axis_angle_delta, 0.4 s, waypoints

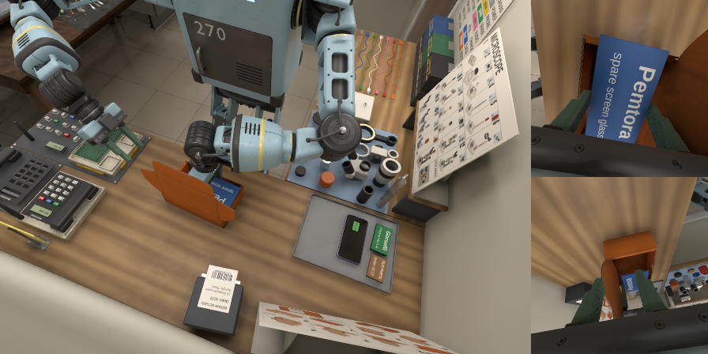R 432 -141 970, 4 62 -78, -100 6 0, 43. L 419 86 899, -1 0 -100, 100 -8 -1, 77. Base. Camera 761 335 1612, -52 -14 -85, -35 93 7

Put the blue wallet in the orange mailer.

right position: 0.0 0.0 0.0; rotation: -0.60 0.52 0.62 0.2
left position: -0.1 -3.0 -6.8; rotation: -0.15 -0.13 0.98 1.6; gripper: 7.2
base: 0.0 0.0 0.0
